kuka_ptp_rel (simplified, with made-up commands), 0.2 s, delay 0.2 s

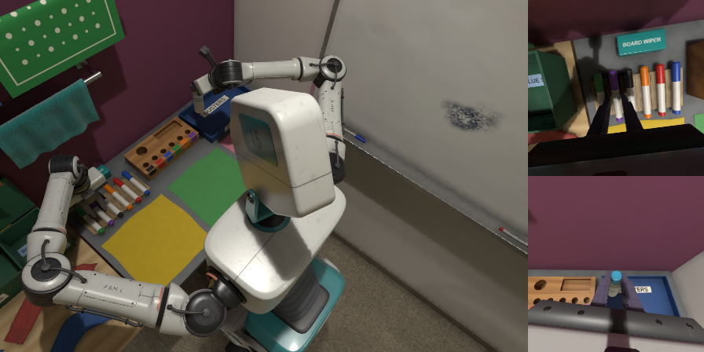R joints 118 56 -104 110 -113 73 -114, 596 -287 955, 70 -10 -71, -14 -99 0, 23. L joints 106 33 -112 77 -76 78 41, 563 213 794, 5 0 -100, 1 -100 0, 26. Torso joints 207. Base. Camera -84 300 1799, 27 -46 -85, -78 -62 8

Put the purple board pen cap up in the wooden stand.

R: GRIP(0.0)
L: PTP_REL {A1 -0.79, A2 -0.58, A3 0.06, A4 -1.64, A5 0.38, A6 0.23, A7 -1.09}
